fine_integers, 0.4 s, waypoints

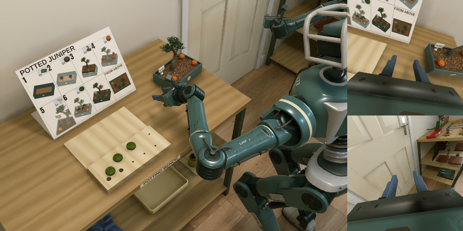R 529 -378 955, 64 -72 -28, -75 -66 -2, 42. L 528 371 925, 84 7 -53, 8 -100 0, 45. Base. Camera -286 1052 1957, 49 -46 -74, -68 -73 0
52929,-37807,95509,19844,-9130,15039,4165,52849,37142,92528,-27182,-1075,-14979,4541,0,0,0

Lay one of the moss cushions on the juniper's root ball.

59337,-29201,100039,21469,-8393,20040,4165,52874,37122,92531,-27182,-1076,-14980,4541,-3,22,0
